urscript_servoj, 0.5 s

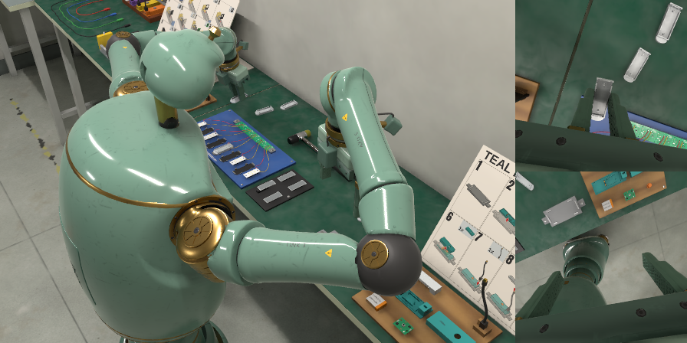R joints 130 54 -78 123 -108 140 -157, 346 -223 329, 0 0 -100, 0 -100 0, 110. L joints 99 88 -98 92 107 -81 47, 457 577 66, 22 7 -97, 32 -95 0, 21. Torso joints 264. Base. Camera -102 -918 1041, 29 72 -63, 91 -41 -4
servoj([2.2775, 0.9494, -1.3641, 2.1520, -1.8776, 2.4353, -2.7346]) # right
rq_move(0) # right
servoj([1.7312, 1.5355, -1.7104, 1.6035, 1.8744, -1.4107, 0.8195]) # left
rq_move(207) # left
set_torso([0.264])
set_base([0.000, 0.000, 0.0000])

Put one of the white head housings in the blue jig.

servoj([2.2751, 0.9489, -1.3651, 2.1521, -1.8794, 2.4329, -2.7339]) # right
servoj([1.7333, 1.9276, -1.7629, 2.1328, 1.7683, -1.3959, 0.8247]) # left
rq_move(214) # left
